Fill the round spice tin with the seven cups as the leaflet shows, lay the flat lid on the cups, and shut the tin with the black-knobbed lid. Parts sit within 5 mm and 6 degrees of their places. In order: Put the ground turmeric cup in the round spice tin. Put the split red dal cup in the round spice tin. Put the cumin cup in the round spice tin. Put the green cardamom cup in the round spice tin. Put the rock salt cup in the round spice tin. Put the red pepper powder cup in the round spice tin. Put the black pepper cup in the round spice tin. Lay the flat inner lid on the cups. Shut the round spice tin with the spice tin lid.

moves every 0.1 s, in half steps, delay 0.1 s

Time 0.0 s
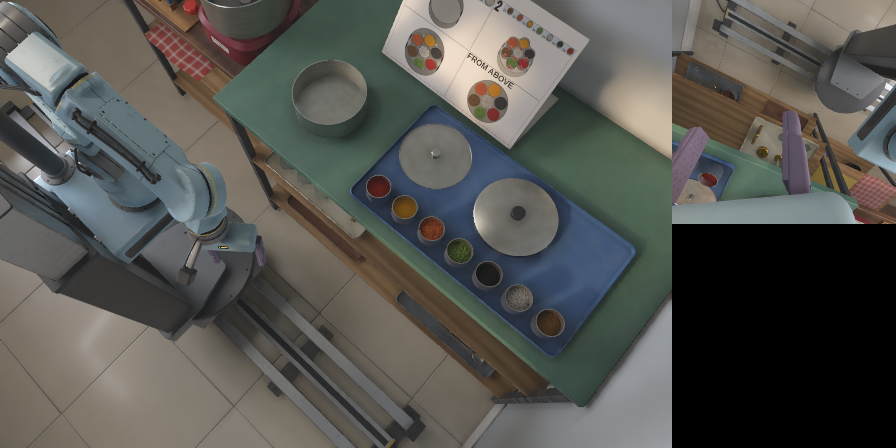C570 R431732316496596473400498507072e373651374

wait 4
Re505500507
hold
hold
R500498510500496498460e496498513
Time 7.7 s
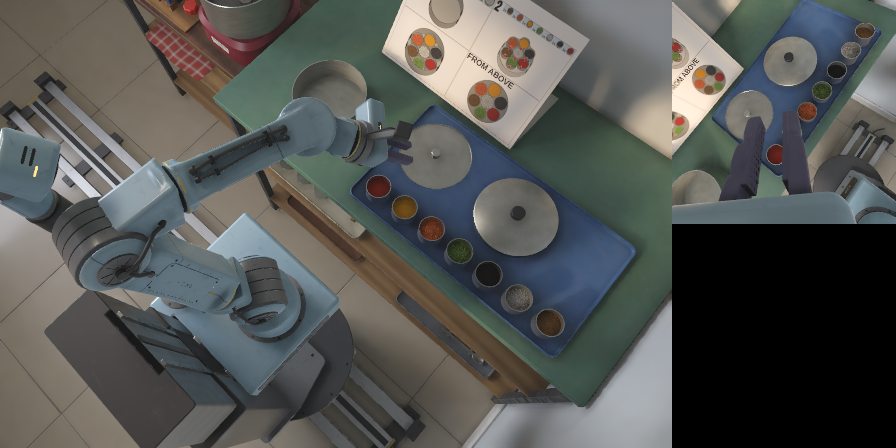C570 R517704351579562503504500400017e414657301

R500548500e500542500
R500552500e500542502
R500548500e500542502
R500544500e500542500
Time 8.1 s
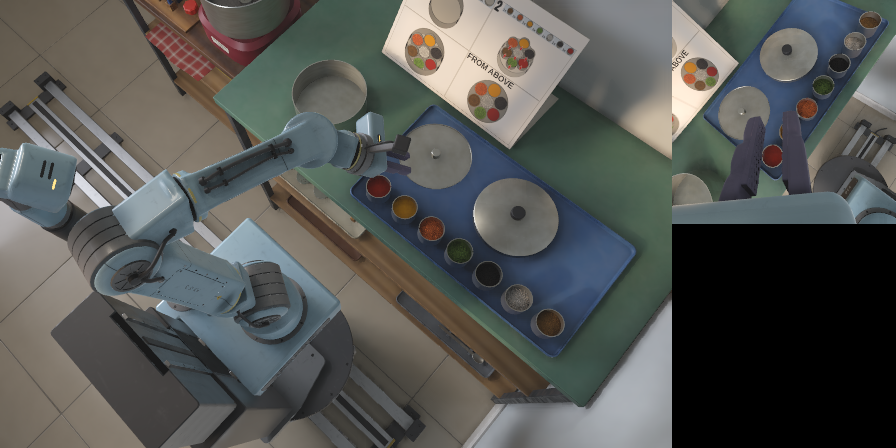C570 R517714351579562503504500400017e414666301

R500540500e500542500
R500542500e500542500
R500542500e500542500
R500540500e500540500
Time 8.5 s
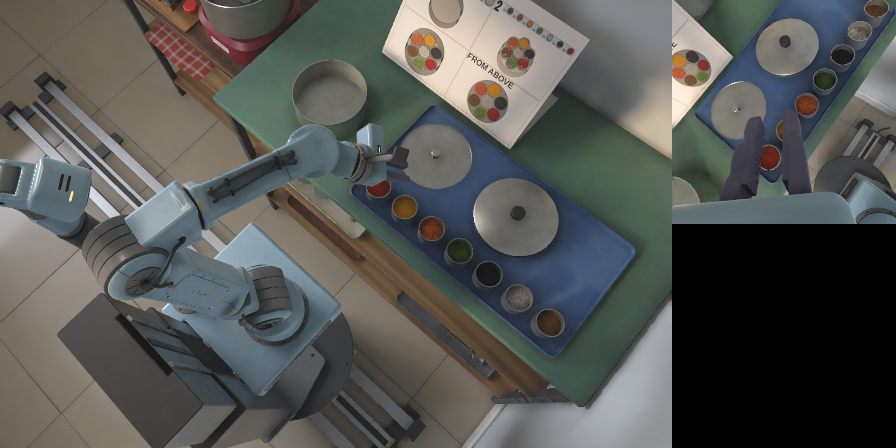C570 R517724351579562503504500400017e414675301

R500538500e500540500
R500538500e500540498
R500540500e500540500
R500542500e500542500
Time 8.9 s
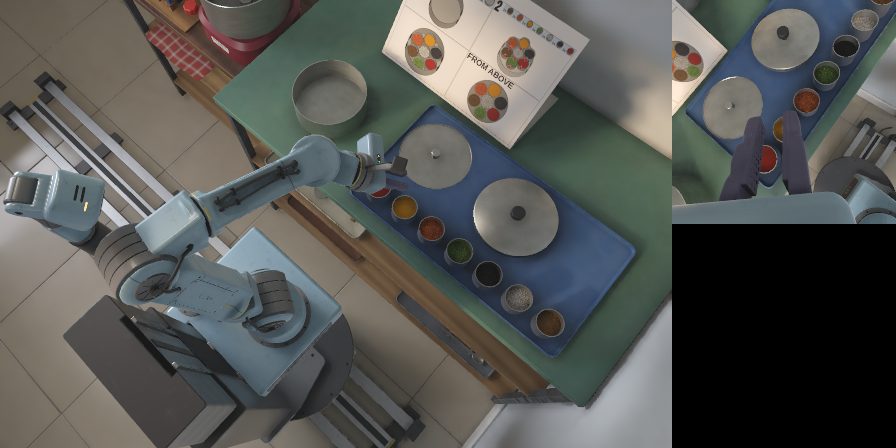C570 R517732351579562503504500400017e414684301

R500544500e500542500
R500540500e500542500
R500540500e500542500
R500540500e500542500
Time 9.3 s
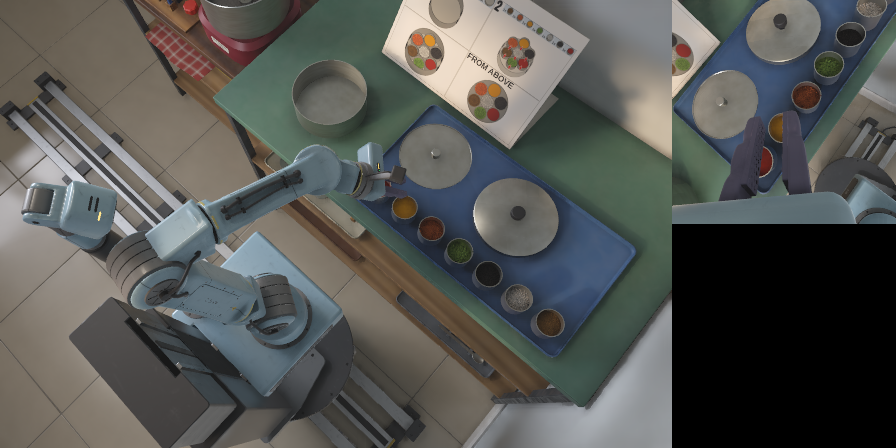C570 R518741351579562503504500400017e414693301

R500540500e500542500
R500540500e500542500
R500542500e500542500
R500544500e500540500
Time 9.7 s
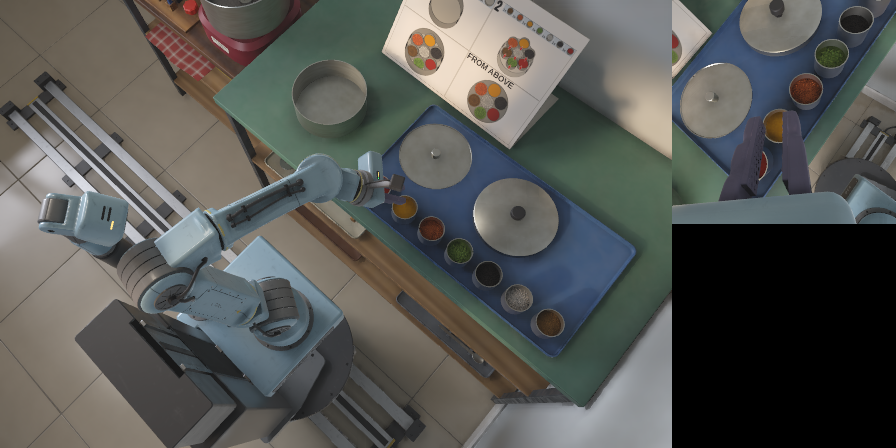C570 R518750351579562503504500400017e414702301

R500540500e500540500
R500540500e500542500
R500542500e500542500
R500544500e500542500
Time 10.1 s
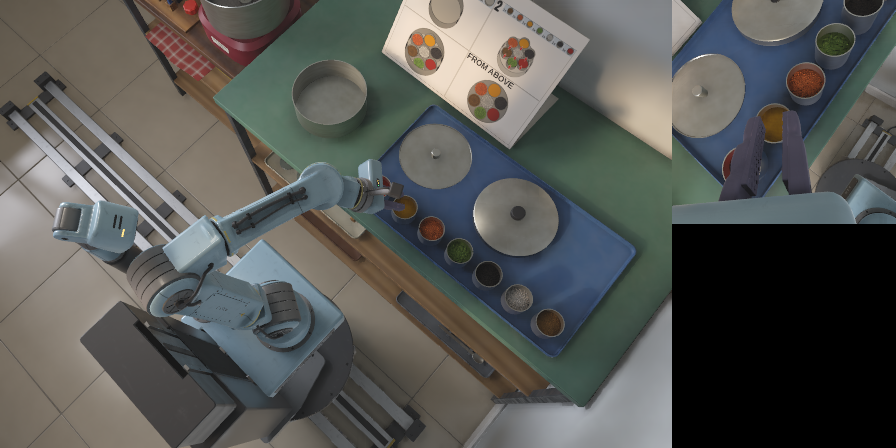C570 R517759351579562503504500400017e414711301

R500540500e500540498
R500534500e500540498
R500526500e499540496
R500516500e500528498
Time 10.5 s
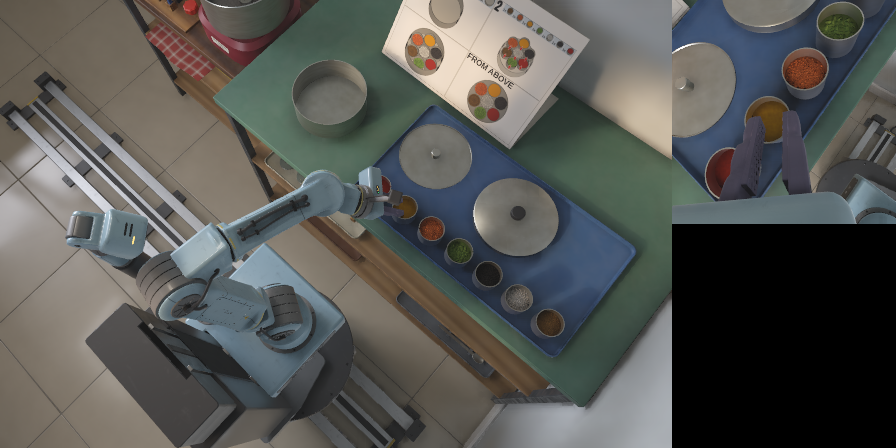C570 R518767351579562503504500400017e414720301

R500508500
hold
hold
hold
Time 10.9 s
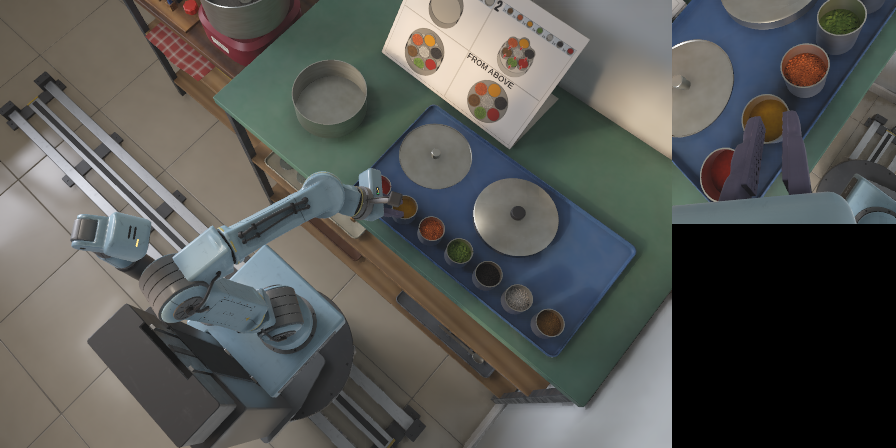C570 R518769351579562503504500400017e414723301

R504508499
R510516498
R520528497
R524536498
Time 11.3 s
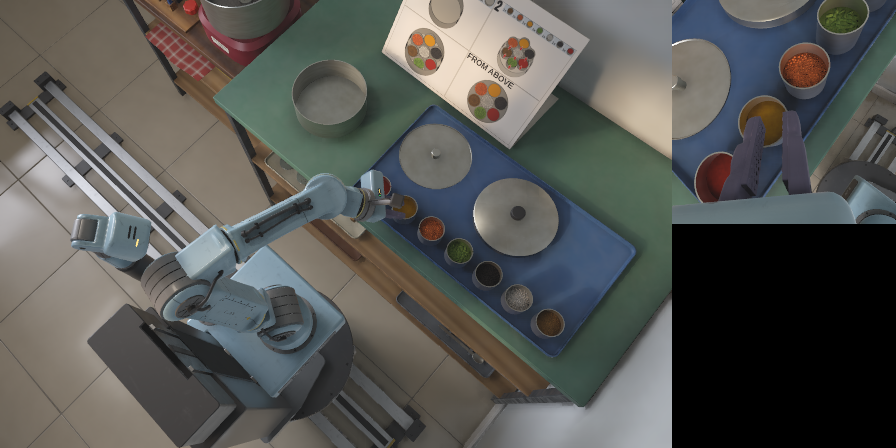C570 R519771351579562503504500400017e415723301

R518538499
R508534501
R502526502
R502518502
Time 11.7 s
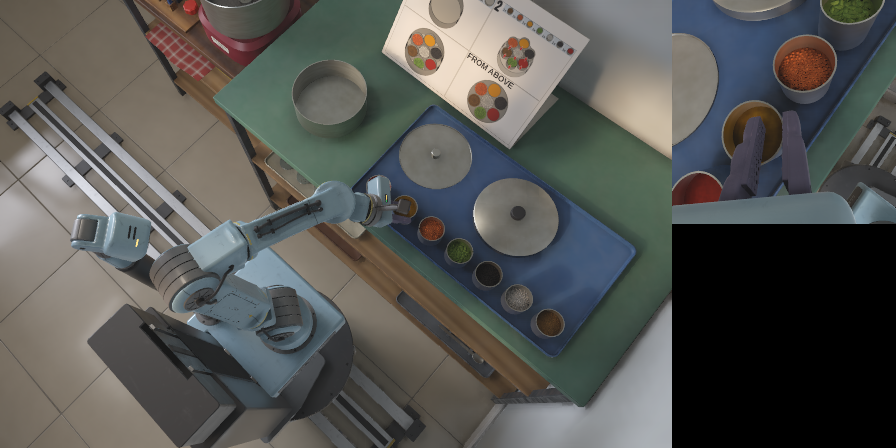C570 R522779351578562503504500400017e419722304

R500508502
hold
hold
R500500500500500500483
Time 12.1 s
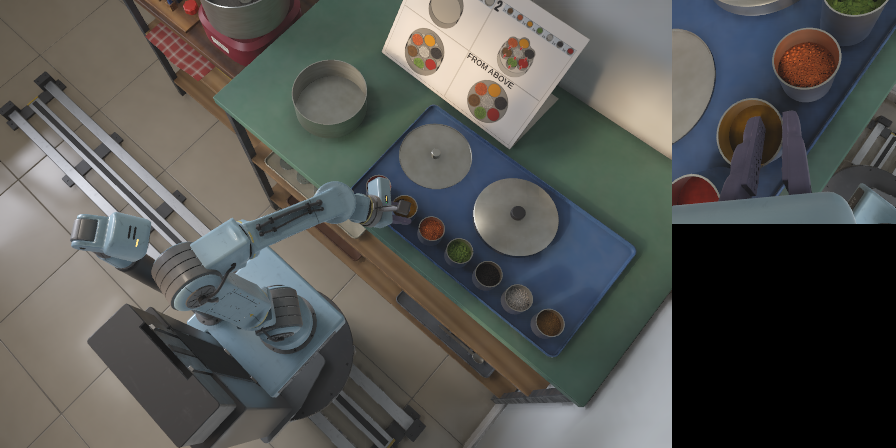C570 R522780351579562503504500400017e419721305

hold
R500502500
hold
hold
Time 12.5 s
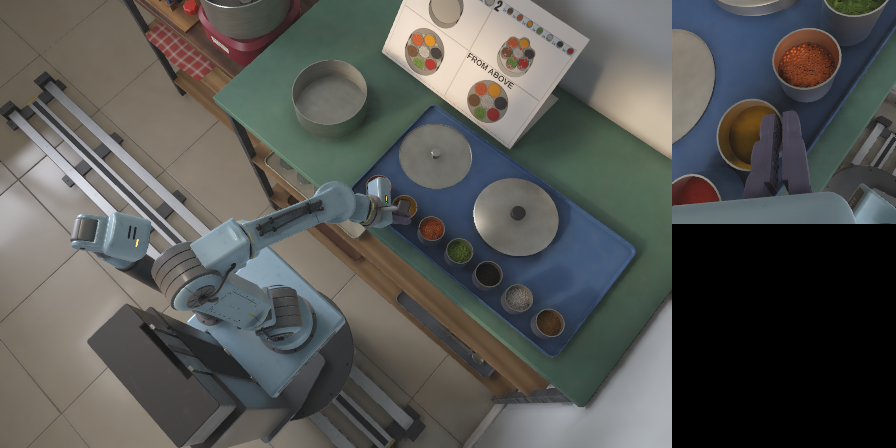C570 R522780351579562503504500400004e419721305

hold
hold
hold
R500490500
R500474500500498500500
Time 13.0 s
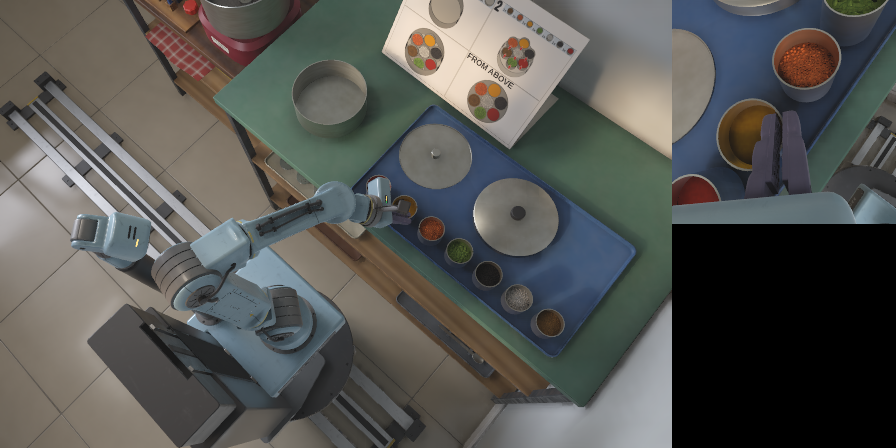C570 R522780351579562503504500400004e419721305

R500448500500494500500
R499428504500492500500
R492420526500486500500
R486422551500478498500
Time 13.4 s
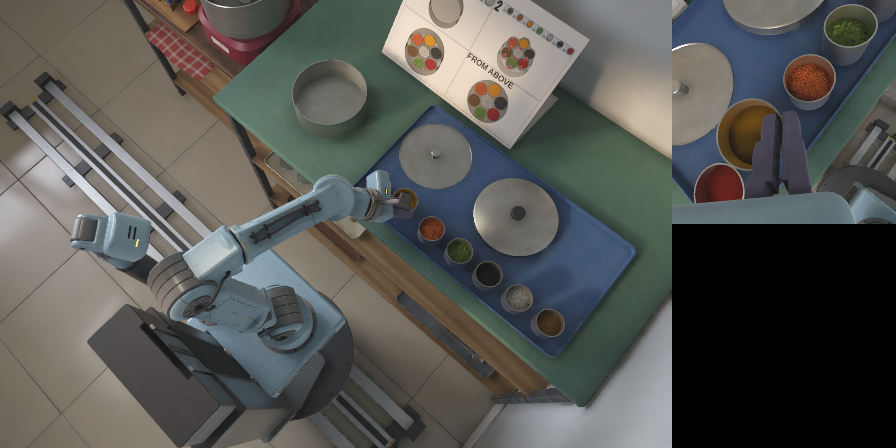C570 R522768352578562507509500400004e418722301

R475446575500474498500
R468470594500472500500
R466488605500468500500
R464496609500466498500
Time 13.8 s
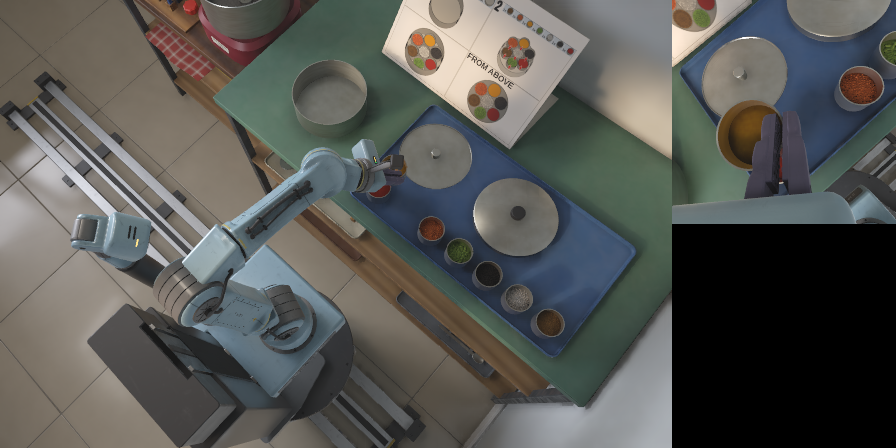C570 R516758369576562522528499404004e421721298

R464500609500466498500
R464500607500468500500
R462500607500466500500
R462500607500466500500
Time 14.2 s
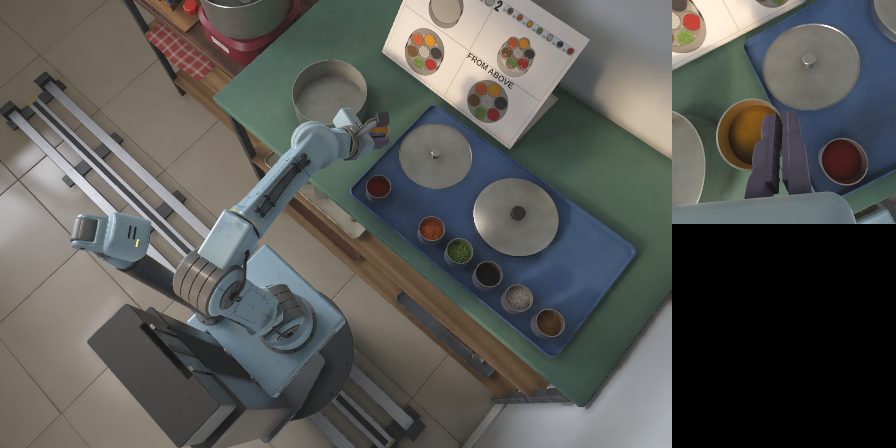C570 R509757393569561539551498414004e430720302

R462500607500466500500
R462502605500466500500
R462500607500468498500
R462500605500470498500
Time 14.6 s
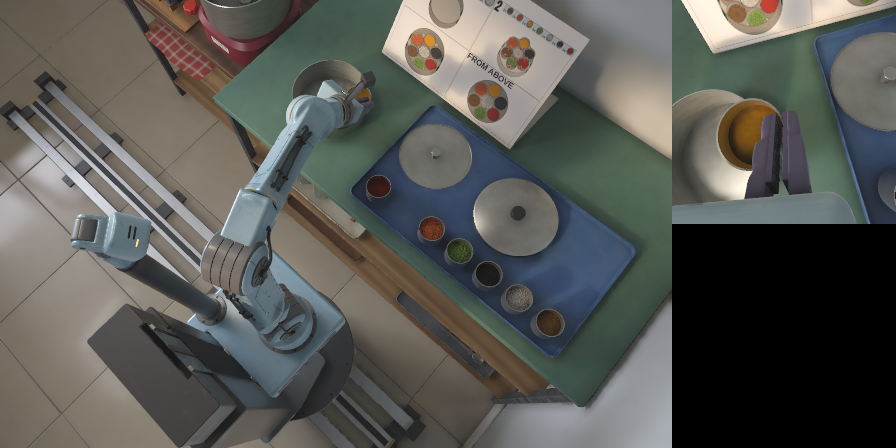C570 R500758416557562555571498429004e441719311

R463502601500472500500
R468502592500474500500
R474504577500480500500
R479506558500484500500e536514539
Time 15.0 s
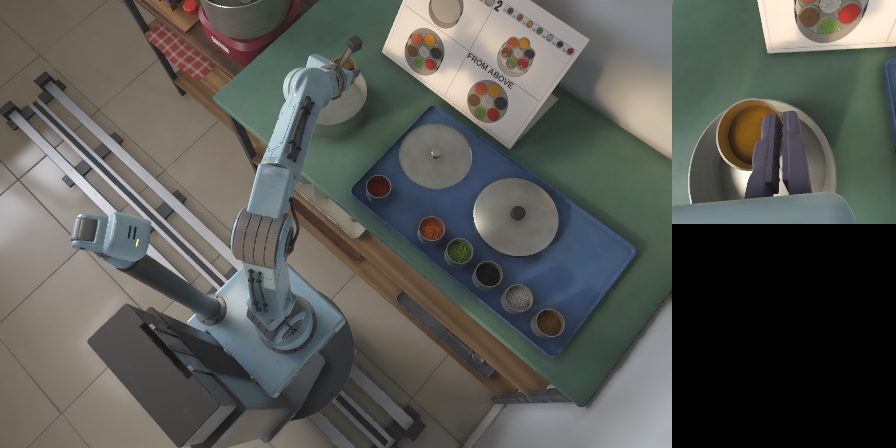C570 R493758437545562564583497445004e452721323

R486506539502490500500
R495506521502494500500
R496502511
hold
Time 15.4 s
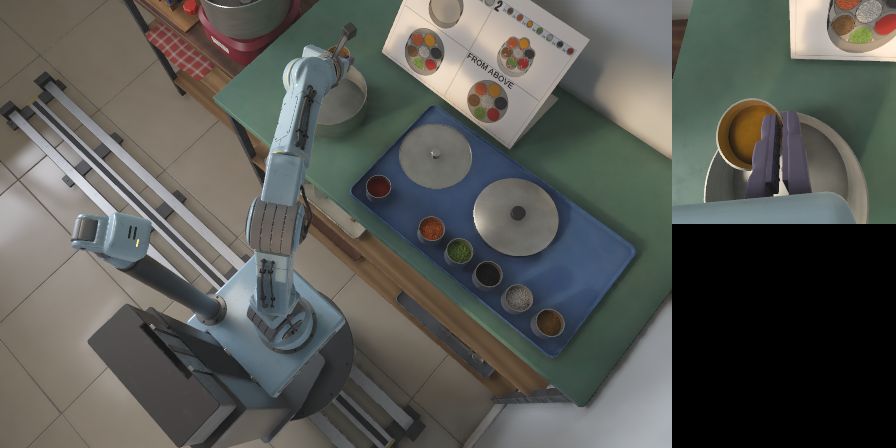C570 R490759445541561568587497450004e458723329

R500500500
hold
R498502498
R493510497
R491520493
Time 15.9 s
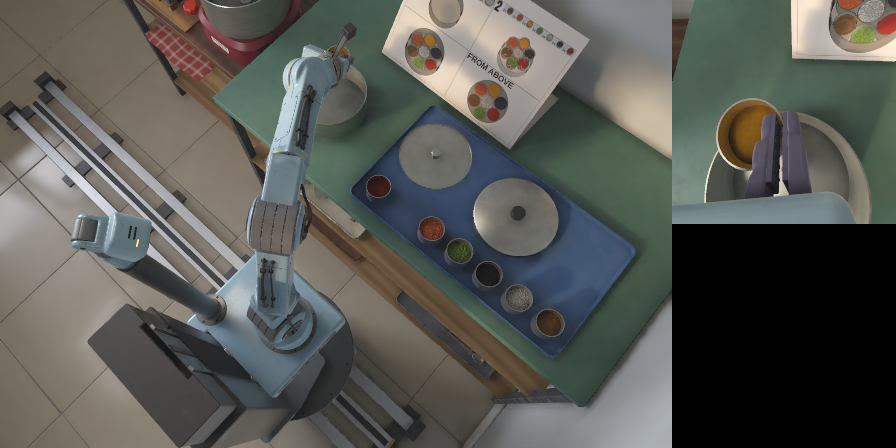C570 R490760445541561568587497450004e458723329

R491532495
R495540497
R498544498
R500542498
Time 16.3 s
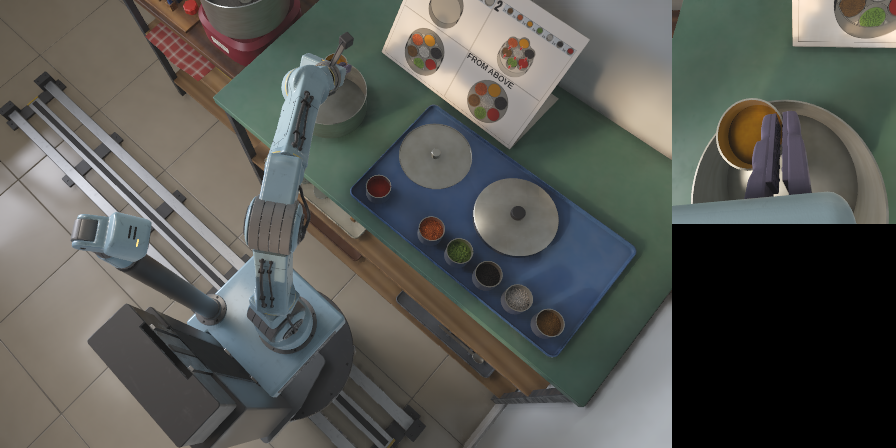C570 R489767444541561568587497451004e457723329

R500538500
R500536500
R500534502
R500532502
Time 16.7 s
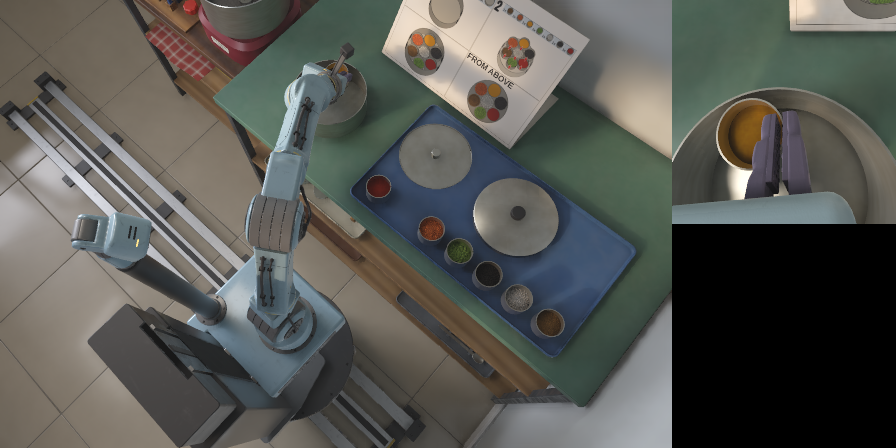C570 R488775444541561568587497450004e457723330

R502528502
R500518500
R498510500
R500504500
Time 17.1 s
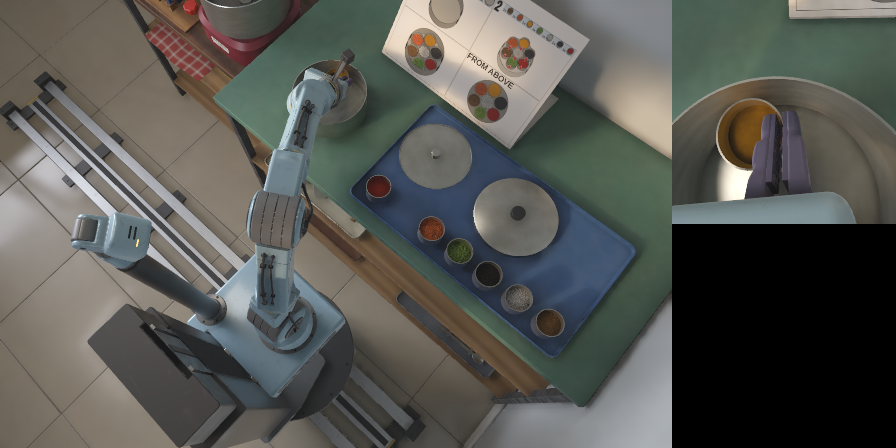C570 R489780444541561568587497451004e458724332

hold
hold
R500500500
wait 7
R500500500500500500510
R500500500500500500508
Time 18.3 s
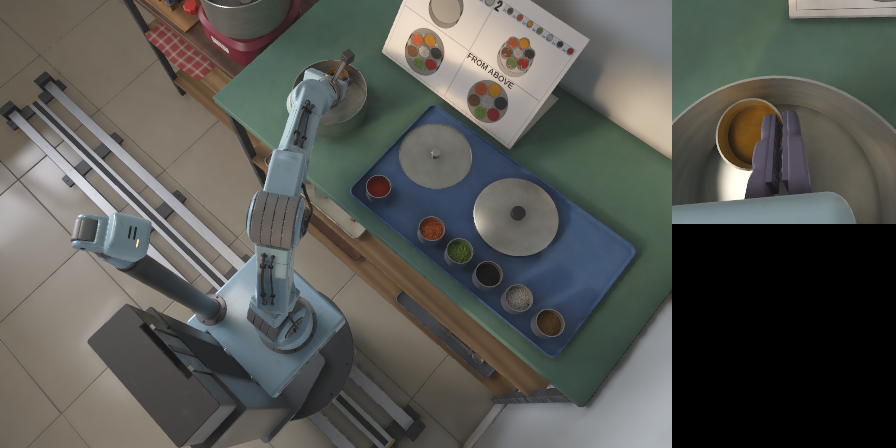C570 R489780444541561568587497451004e458724332

hold
hold
R500498500
R500488500
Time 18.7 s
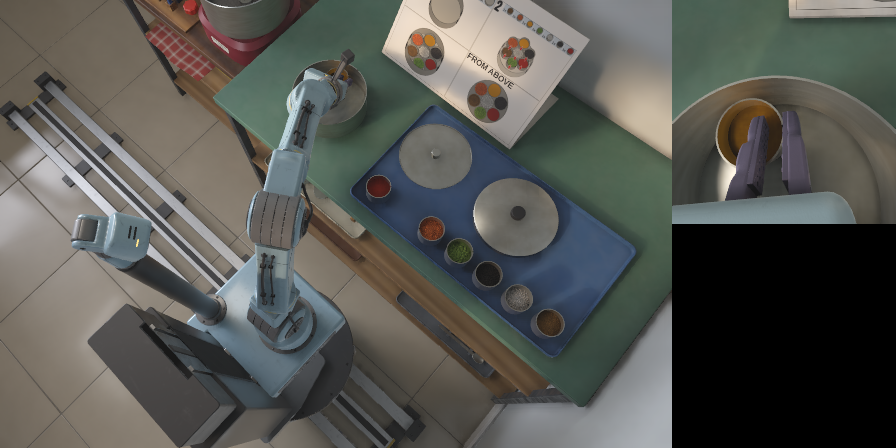C570 R489780444541561568587497451014e458724332

R502474500
R504454497
R507442491
R516446463498506502500
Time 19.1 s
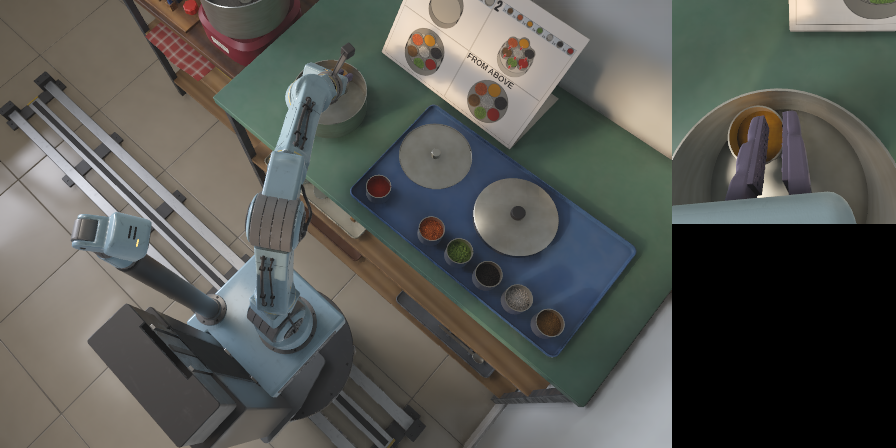C570 R489773444541561568587497451014e457723331

R530460435498512502503
R539480411499518504500
R545494400497526507500
R544500396497530507500
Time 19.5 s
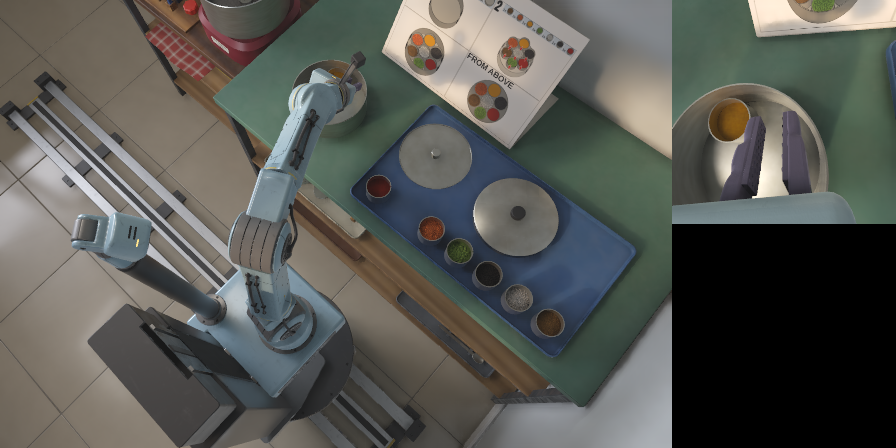C570 R496766428546563563581499442017e451721320

R544502396495532507500
R545502398495532509500
R546502396495534509500
R546500394495536509500
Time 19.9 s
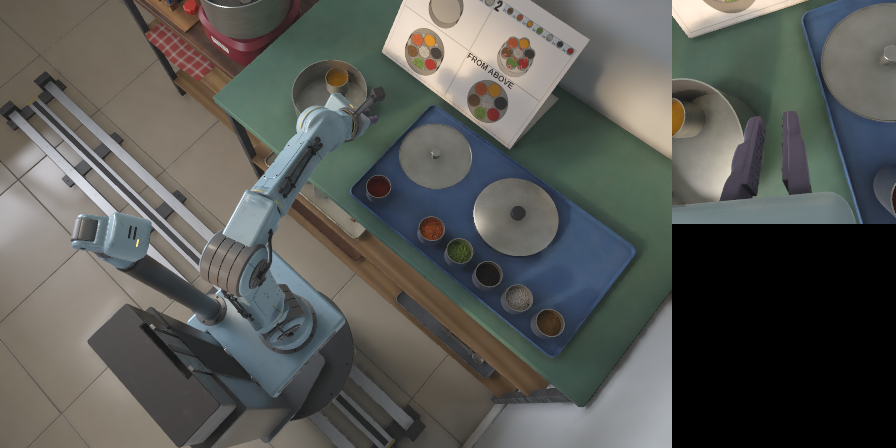C570 R505766406555568549565501424017e441719311

R544500394495536507500
R546502394495536509500
R544502394495536509500
R544502396495534509500
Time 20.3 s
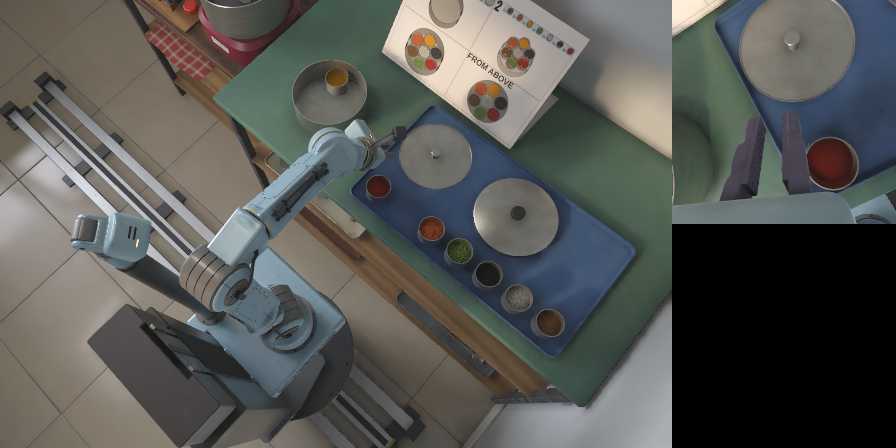C570 R515766383561573531543502410017e433720305

R542500394495534507500
R544502396497534507500
R543502398497532507500
R541508400495530507500e495500505
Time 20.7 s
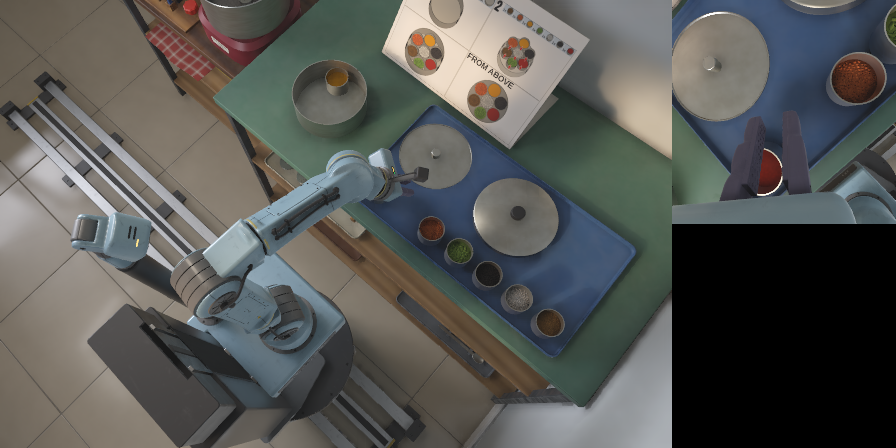C570 R524767360563577514519502402017e429720302

R536512409497526507500e497500509
R529514427497520505500
R524512444496514503500
R516510463498510502500
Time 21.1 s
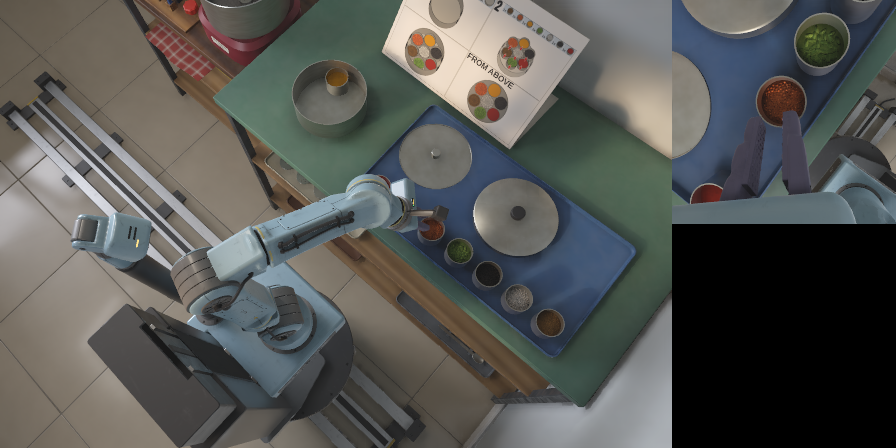C570 R531769342561579501502500400017e428720303

R509508478
R503504491500502500500
hold
hold
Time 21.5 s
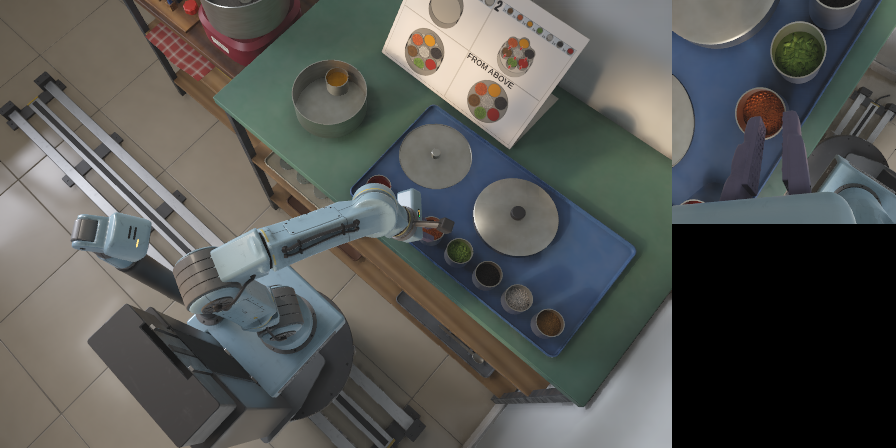C570 R533770338560580499498500400017e429720303

R506510499
R512524498
R514538500
R510542500
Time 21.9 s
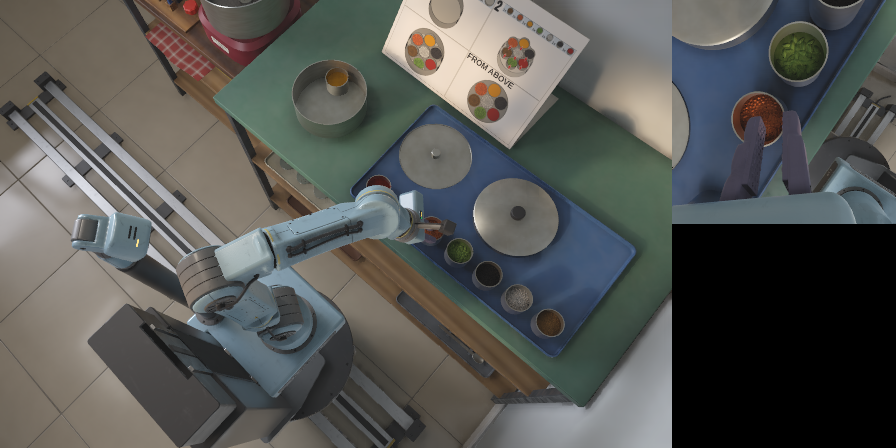C570 R535774337560580499498500400017e430720303

R507536503
R500524502
R500512502
hold
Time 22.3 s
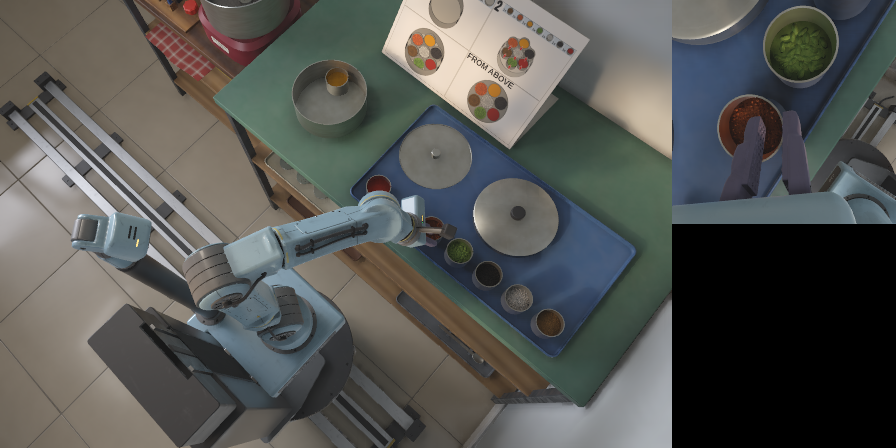C570 R536780338560580499499500400017e433720304

R500500500
R500500500500500500483
R500500500
hold
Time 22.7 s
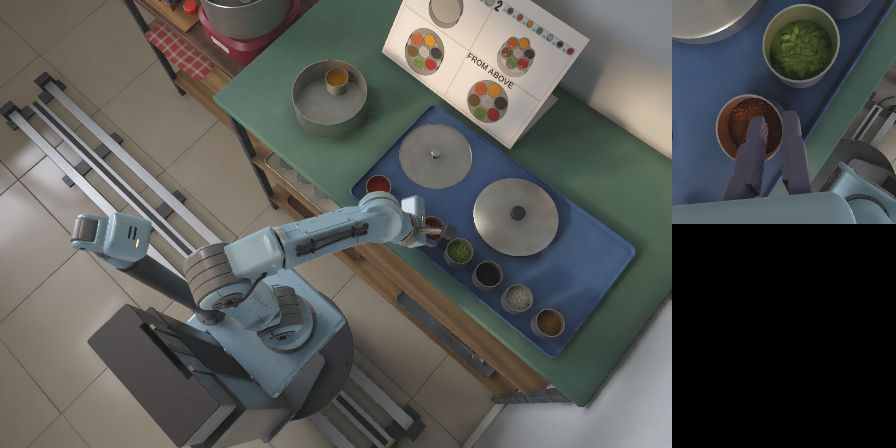C570 R536781338560580499499500400010e433720305

hold
hold
hold
hold
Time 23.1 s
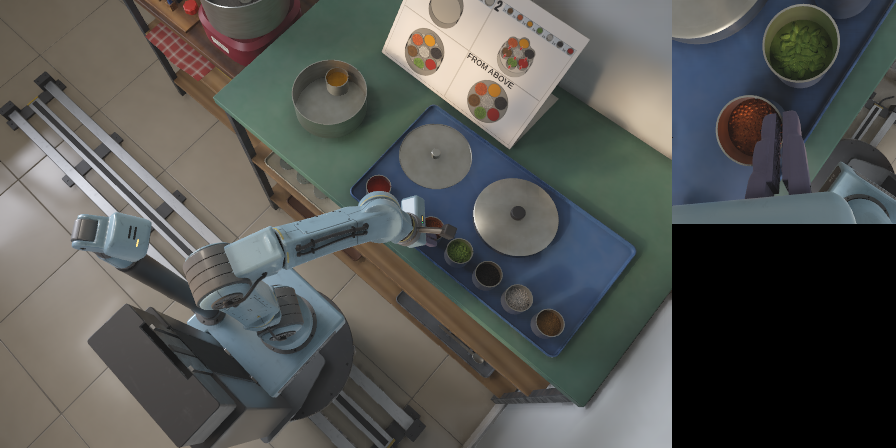C570 R536781338560580499499500400003e433720305

hold
R500488500
R500470500
R498444502500496500500
R495422509500492500500
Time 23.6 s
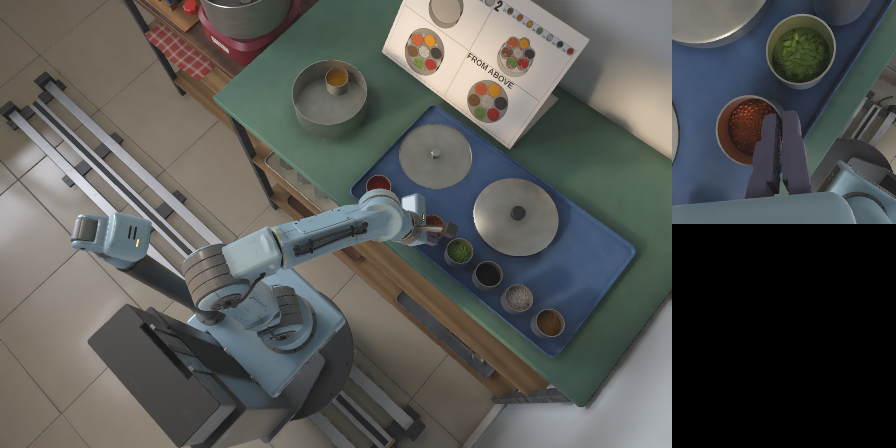C570 R536776338560580499499500400003e433720304

R481420531500488500500
R465434558500484500500
R450458581498480500500
R442478592498478500500
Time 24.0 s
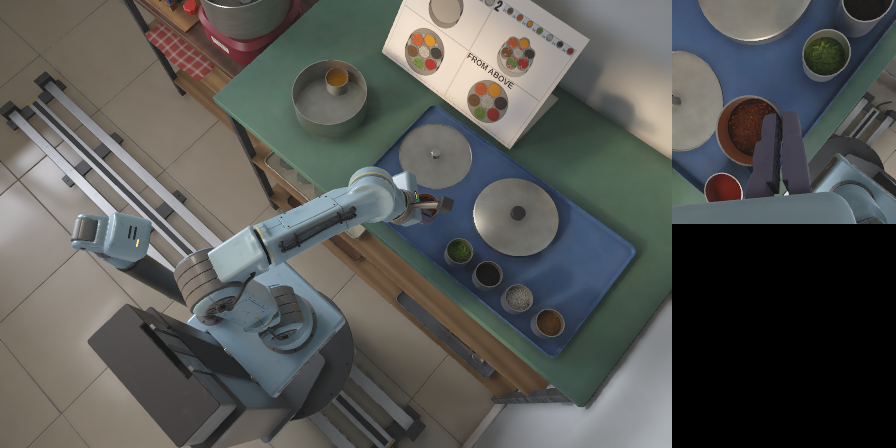C570 R530761347560580505509500400003e430720302

R440494596500478500500
R438500599500478500500
R438500599500476500500e504500512
R437500599500474500500
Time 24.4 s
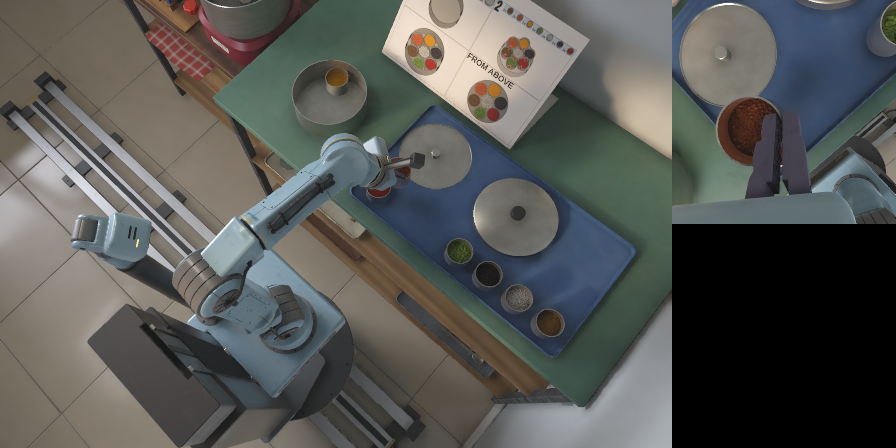C570 R517759368558580514526498403003e430720302

R438500597500474500500
R438502599500474500500
R438500599500474500500
R438500597500474500500
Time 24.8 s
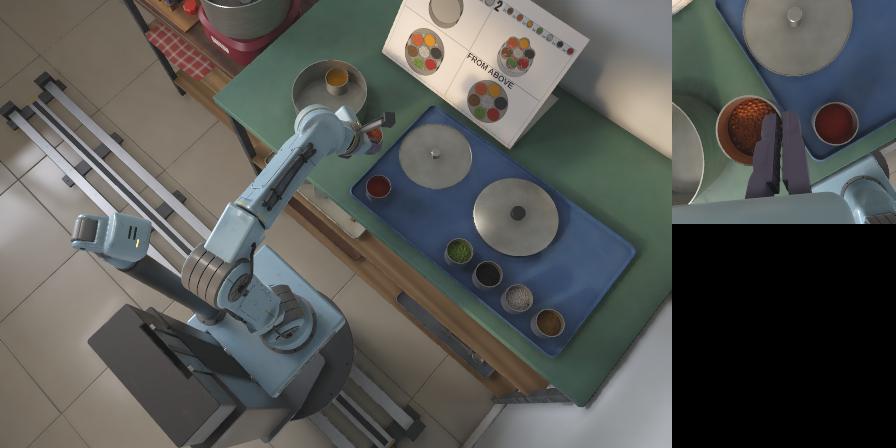C570 R504760389555580525544498410003e433720306

R438500597500476500500
R437500599500476500500
R437500599500476500500
R438500597500476500500
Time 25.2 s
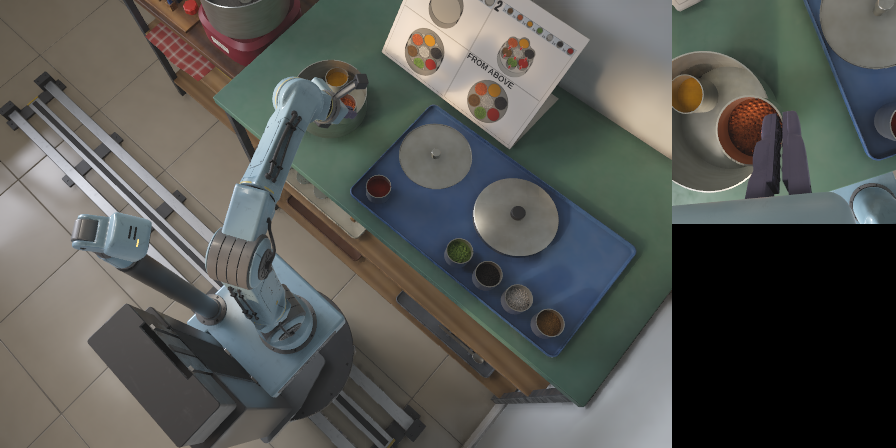C570 R490759411549580534559497420003e442720313

R442502592500478500500
R443502586500480500500
R451504574502484500500
R463506558502490500500
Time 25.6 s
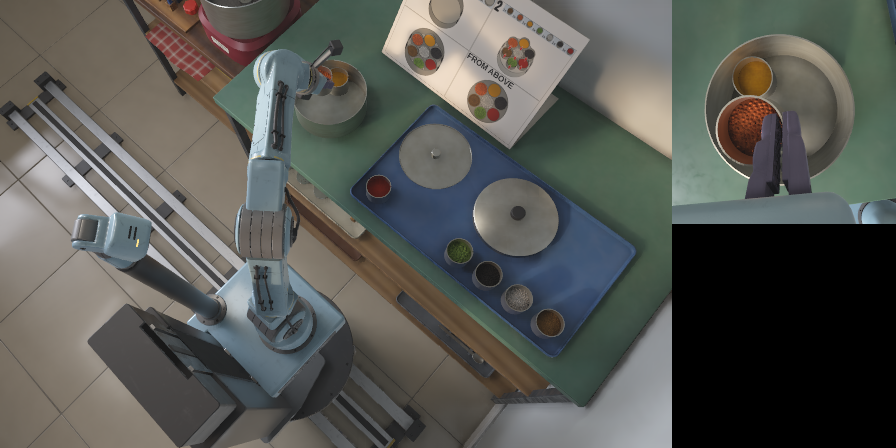C570 R477760430544580541571497430003e453722326

R476508538500492500500
R485506521
R495502509
hold
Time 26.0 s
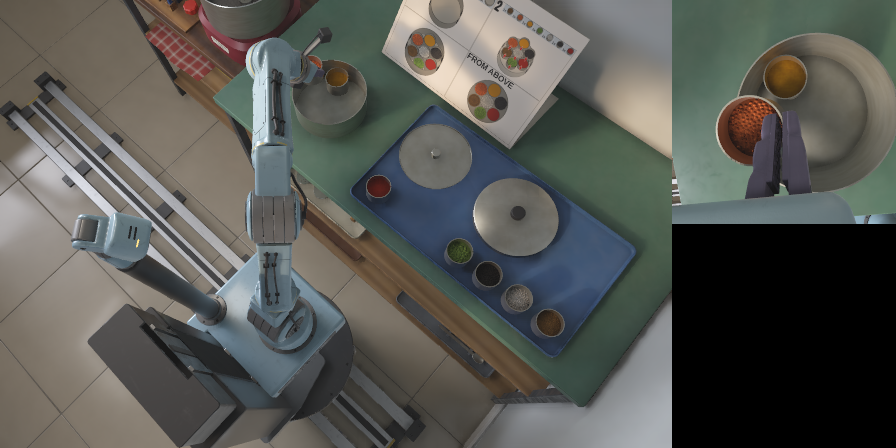C570 R473761438542580543574497433003e456724334

R500500500
hold
R500502500
R500510500
R500520498
R500532498
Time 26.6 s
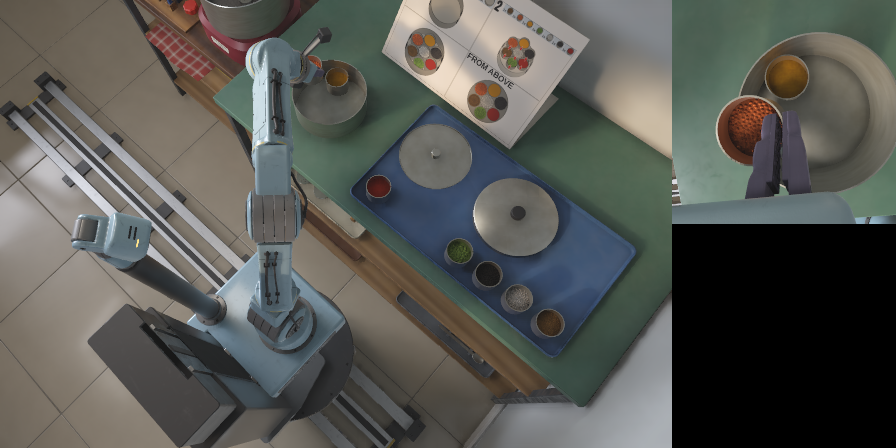C570 R473762438542580543574497433003e456724334

R500540500
R500540500
R500536500
R500532500
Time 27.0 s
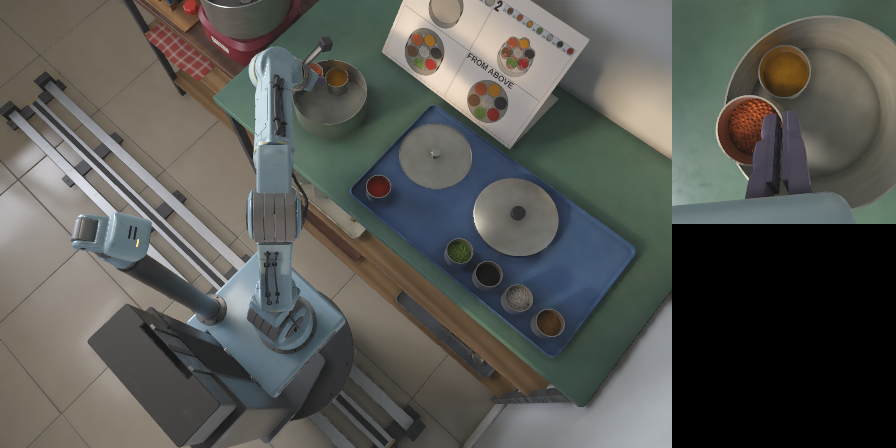C570 R473770438542580543574497433003e457724334

R500532502
R501530504
R503528506
R503524504
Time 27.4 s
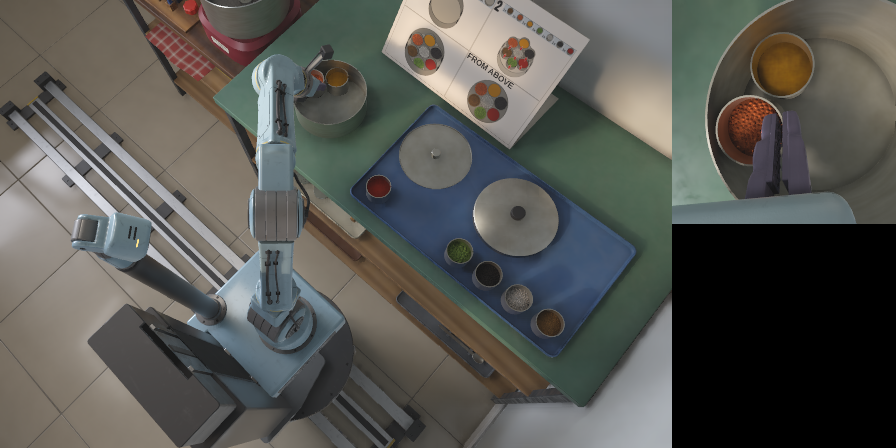C570 R473777438542580543574497433003e457725335

R500516502
R500508500
hold
hold
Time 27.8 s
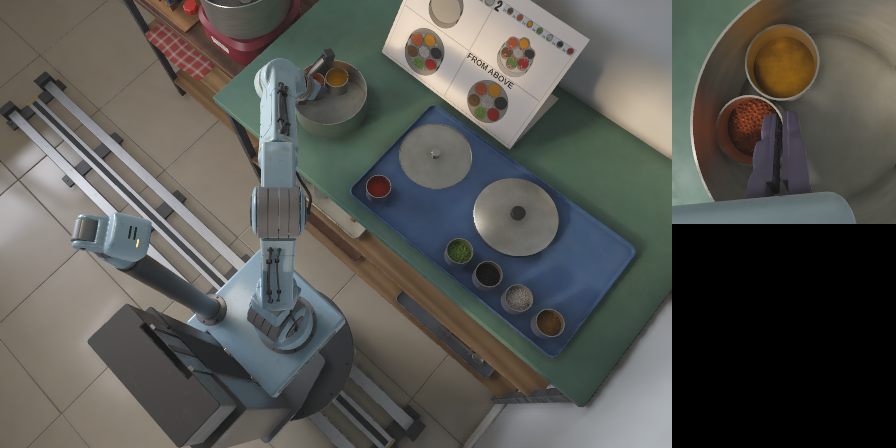C570 R473781439542580543574497433003e458725336

R500502500500500500510
R500502500500500500508
hold
hold
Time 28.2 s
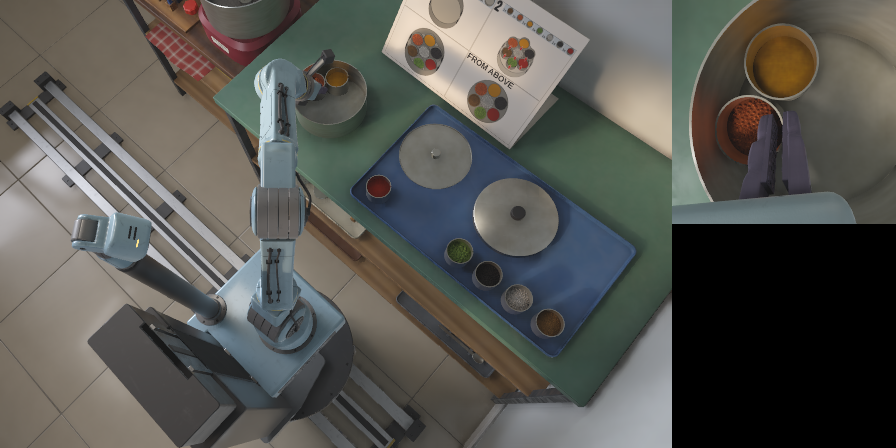C570 R473781439542580543574497433012e458725336

R500494500
R502482500
R502462498
R504442497
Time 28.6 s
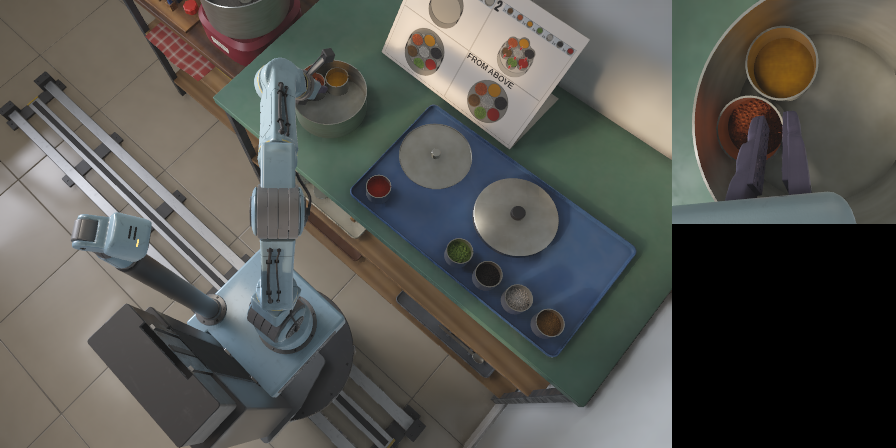C570 R473779439542580543574497433014e458725336

R515438481500502500500
R536450456500506500500
R554470431500512500503
R564488419500518500500
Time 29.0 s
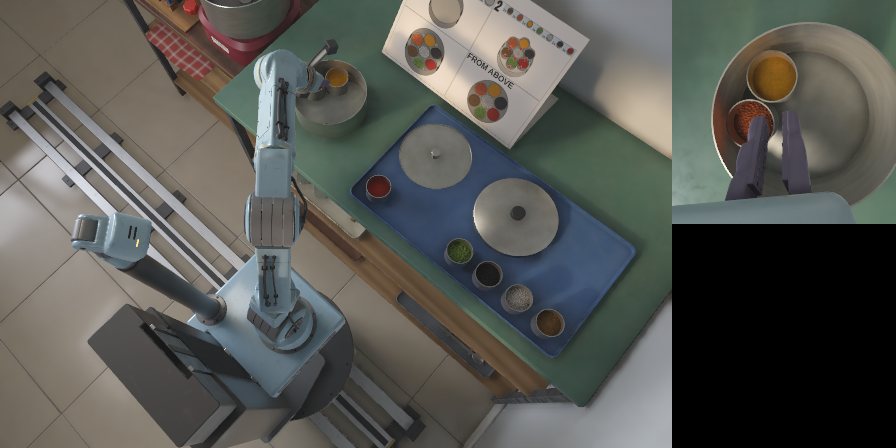C570 R477768434543580543573498432014e455723330

R567496413500522502500
R569498408500524502500
R569500408500526500500
R571500408500526500500
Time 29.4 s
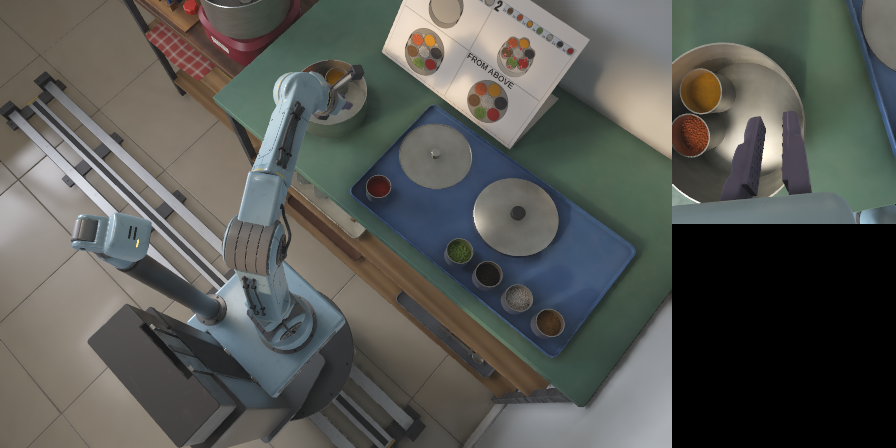C570 R491766416548580536562498422017e448720318

R569500410500526502500
R569500410500528502500
R569500410500530500500
R571500410498530500500
